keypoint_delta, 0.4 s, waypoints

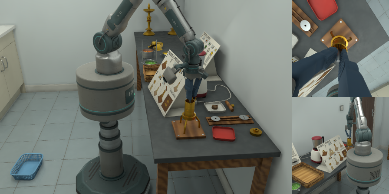R 213 622 1231, 0 100 1, -82 0 -57, 9. Base. Camera 825, 0 45 89, 100 1 0

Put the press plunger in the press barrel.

R500502499513501510488501493
